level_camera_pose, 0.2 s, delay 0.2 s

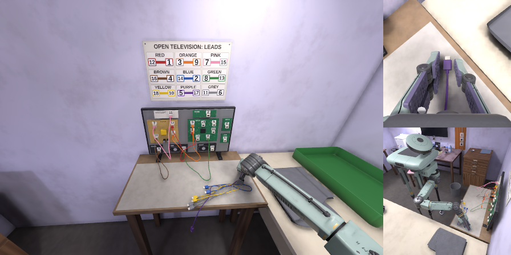R 293 539 531, 22 75 62, 81 21 -55, 23. Base. Head -3 27. Camera 564, 0 45 89, 100 0 0
R573635383522575562581521445023 B500500500 E500500

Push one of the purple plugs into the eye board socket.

R573635383522575562581521445000
